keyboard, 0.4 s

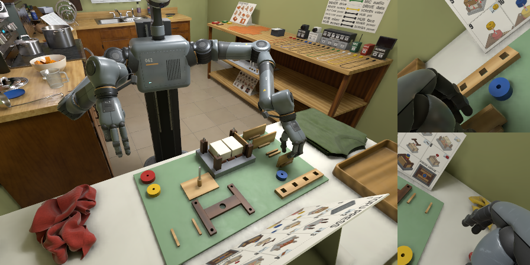R -241 419 516, 0 100 0, 31 0 -95, 96, tips 16 -12 122, 29 106 123, 6 107 124, -13 40 66. L 375 594 651, 0 100 0, -48 0 88, 17, tips 17 -29 124, 25 -64 125, 6 -62 125, -13 -40 66. Camera 672, 0 60 80, 100 0 0

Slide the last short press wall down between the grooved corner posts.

L> a1 f4 x17 thumb 0 -7 0 index -1 7 0 middle 0 7 0
